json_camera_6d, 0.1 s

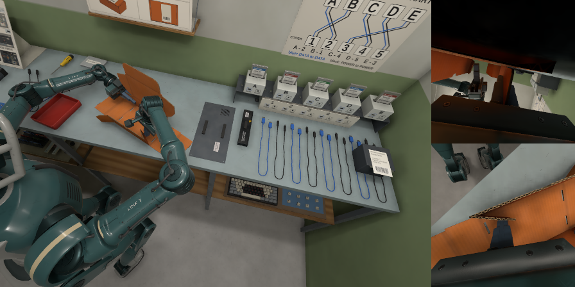R -303 -46 876, -37 45 81, -71 -70 6, 0. L -392 -206 956, 77 64 5, 54 -70 46, 3. Base. Camera 779, 8 -51 -86
{"right": {"position": [-0.303, -0.046, 0.876], "rotation": [-0.599, 0.557, -0.576, -0.711, -0.700, 0.062], "gripper": 0.000}, "left": {"position": [-0.392, -0.206, 0.956], "rotation": [-0.333, 0.329, 0.884, 0.544, -0.698, 0.465], "gripper": 0.003}, "base": [0.000, 0.000, 0.000]}

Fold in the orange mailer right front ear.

{"right": {"position": [-0.315, -0.044, 0.874], "rotation": [-0.575, 0.565, -0.592, -0.725, -0.687, 0.049], "gripper": 0.000}, "left": {"position": [-0.392, -0.200, 0.968], "rotation": [-0.351, 0.316, 0.881, 0.542, -0.699, 0.467], "gripper": 0.000}, "base": [0.000, 0.000, 0.000]}
